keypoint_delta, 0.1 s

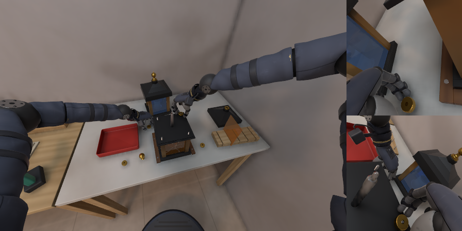R 38 411 429, 0 100 0, -78 0 62, 31, tips 15 23 124, 24 70 125, 6 70 125, -10 40 66, -22 39 60. L -158 575 482, 1 100 1, -63 1 -78, 34, tips 15 -22 124, 24 -71 126, 6 -71 126, -10 -40 66, -21 -39 60. Base. Head 0 45. Camera 590, 0 70 71, 100 0 0

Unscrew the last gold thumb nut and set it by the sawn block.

R501500500491501498508501503t500500500m500500500r500500500l500500500 L500501500497499497502499504t500501500i500500500m500499500r500500500l500500500 B500500500 E500500
